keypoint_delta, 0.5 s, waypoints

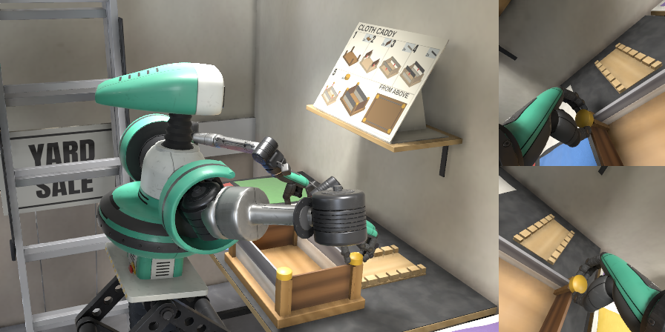R 280 713 1330, 0 100 0, 92 0 39, 29, tips 15 25 124, 24 69 125, 6 68 125, -10 42 56, -22 42 51. L 156 717 1627, 1 100 1, -92 1 -39, 28, tips 14 -25 124, 24 -68 125, 7 -68 125, -10 -43 56, -22 -42 51. Base. Camera 1660, 1 34 94, 100 -2 0

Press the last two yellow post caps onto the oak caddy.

R501501501514500505486500493t505538484i497477492m500481492r500500500l500500500 L501513501510500505483501493t506462484i497520493m499518493r500500500l501501501 B500500500
